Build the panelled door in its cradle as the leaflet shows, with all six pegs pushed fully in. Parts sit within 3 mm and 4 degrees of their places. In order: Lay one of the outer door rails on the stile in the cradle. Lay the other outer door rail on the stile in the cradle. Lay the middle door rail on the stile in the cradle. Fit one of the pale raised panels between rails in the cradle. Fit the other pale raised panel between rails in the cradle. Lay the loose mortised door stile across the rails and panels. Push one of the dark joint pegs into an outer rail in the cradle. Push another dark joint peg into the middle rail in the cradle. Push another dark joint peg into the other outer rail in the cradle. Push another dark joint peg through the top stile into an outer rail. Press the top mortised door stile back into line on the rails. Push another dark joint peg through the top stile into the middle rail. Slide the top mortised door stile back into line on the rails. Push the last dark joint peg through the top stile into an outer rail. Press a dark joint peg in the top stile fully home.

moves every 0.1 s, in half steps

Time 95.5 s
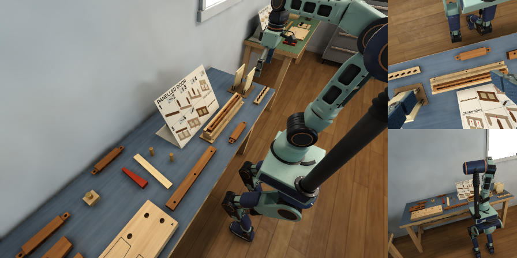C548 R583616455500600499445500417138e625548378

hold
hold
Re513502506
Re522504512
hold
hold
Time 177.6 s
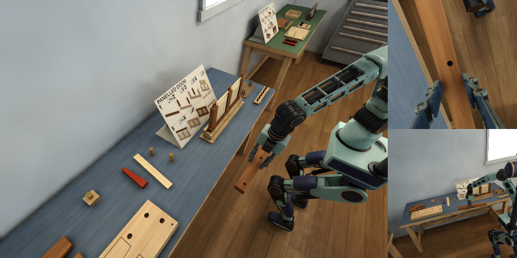C548 R573669360490599502579509439042e655559382

B462476500
B468480500
B476485500
B485491500
B494497500
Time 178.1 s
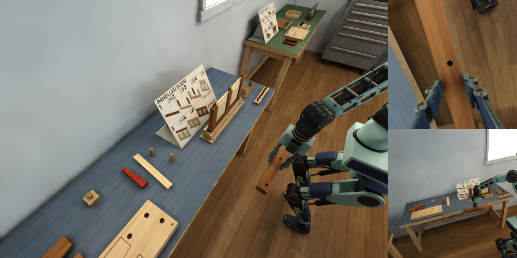C548 R592669359490599502579509439042e674559381

hold
hold
hold
hold
hold
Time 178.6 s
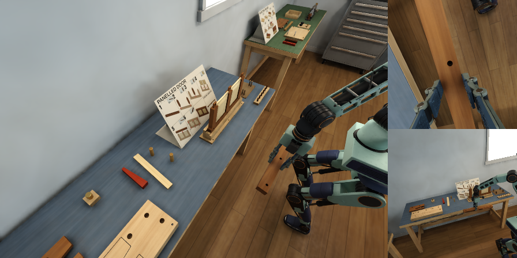C548 R591669359490600502579509439042e674559381

R505490512503502505500
R512478529504504514500
R516460551509508524500
R514446571513512533500
R506438583518512537500
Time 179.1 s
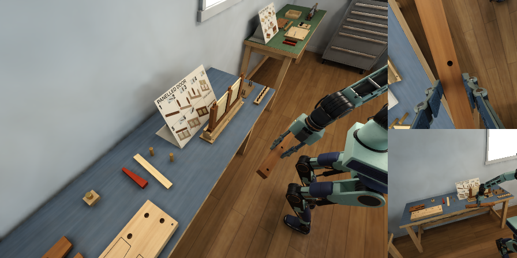C548 R594660372469595510570530435042e688552384

R496438590521512537500
R480442589523512537500
R469446590525512535500
R457450588527510532500
R450454587530508532500
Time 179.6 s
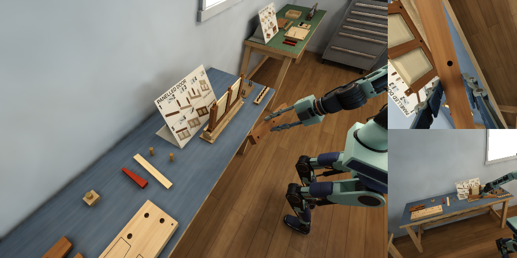C548 R586644397442574534548565440042e702548389

R443460586532506531500
R437462586533506529500
R433466588533506529500
R432470586534504528500
R433472588536500526500
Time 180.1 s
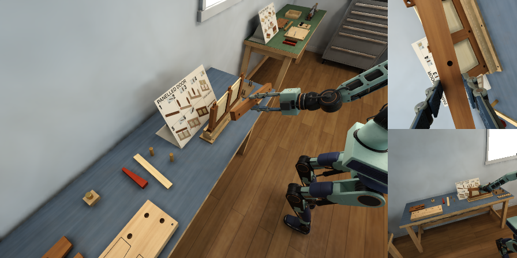C548 R569635420428542554524590463042e691551385

R432476592536498526500
R433480593536498526500e414538483
R435484595538496526500e406546489
R444490584535492523500e409550503
R456502571528492520500
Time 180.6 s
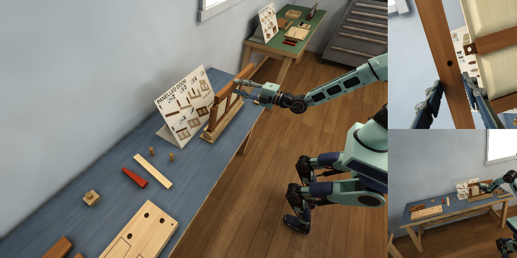C548 R552631443418507557504600494042e669561383

R472516547518496513500
R486526525510498506500
R495522509
R499516504503500503500
R500508503
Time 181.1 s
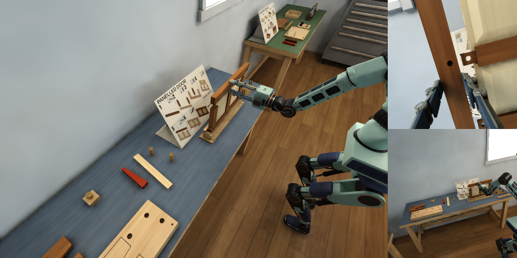C548 R549636448417499556499600500042e658569385

hold
hold
hold
R496500499503500500500
R493500499504500498500
R494508500504500498500
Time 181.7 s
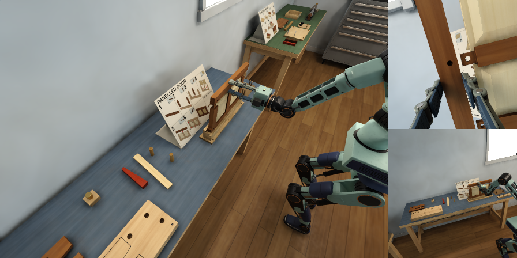C548 R549637448417498556499600502042e657570385

R497514500
R499516499
R500518500
R500516500500500500500
R500512500496500502500
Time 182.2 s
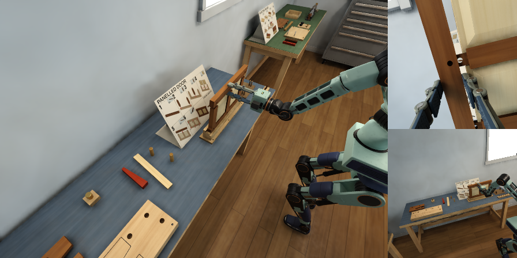C548 R548641448417498556499600502042e654573385

R500506500
hold
hold
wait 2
R500498500501500501500
hold
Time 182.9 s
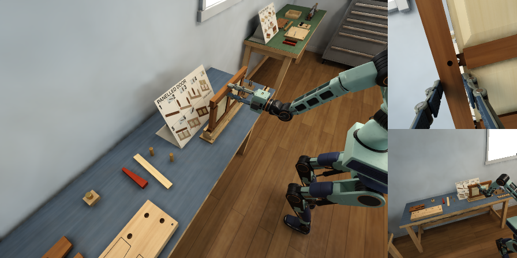C548 R548642448417498556498600501042e654573385

hold
R500506500
R500514500
R500518500
R500516500
